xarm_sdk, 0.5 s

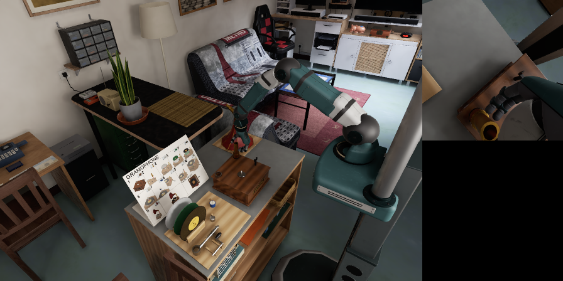R 629 -63 193, 60 7 -80, -79 -10 -60, 44, tips 15 17 124, 24 76 125, 7 76 125. Base. Camera -7 891 1107, 52 -60 -60, -79 -61 -7
arm.set_servo_cartesian([629.2, -63.2, 192.5, -142.8, -0.1, -83.1])
arm.set_gripper_position(390)
arm.move_thumb(14.7, 17.2, 124.2)
arm.move_index(23.8, 76.2, 124.8)
arm.move_middle(6.6, 76.2, 124.7)
base.move(0.0, 0.0, 0.0)

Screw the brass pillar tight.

arm.set_servo_cartesian([630.1, -65.1, 191.7, -142.9, -0.1, -37.1])
arm.set_gripper_position(386)
arm.move_thumb(14.7, 16.6, 124.2)
arm.move_index(23.8, 76.3, 124.8)
arm.move_middle(6.7, 76.1, 124.7)
base.move(0.1, 0.0, 0.0)
